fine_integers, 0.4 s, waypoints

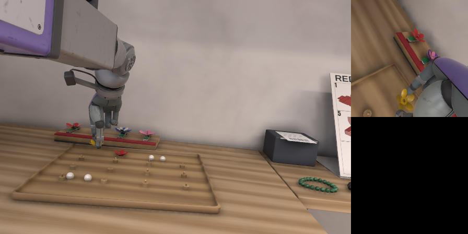R 764 108 41, -5 -4 -100, 82 57 -6, 13, tips 15 23 122, 15 66 122, 6 35 84, -9 30 75, -18 32 67. Base. Camera 147 -200 225, 97 18 -16, 20 -98 9
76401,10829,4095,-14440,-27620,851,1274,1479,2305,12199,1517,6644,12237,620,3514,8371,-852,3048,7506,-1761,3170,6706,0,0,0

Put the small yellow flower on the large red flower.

80199,14950,7861,-16223,-26561,759,0,1494,2596,12202,1541,6347,12198,612,3488,8335,-870,3043,7475,-1685,3189,6731,-11,-6,0
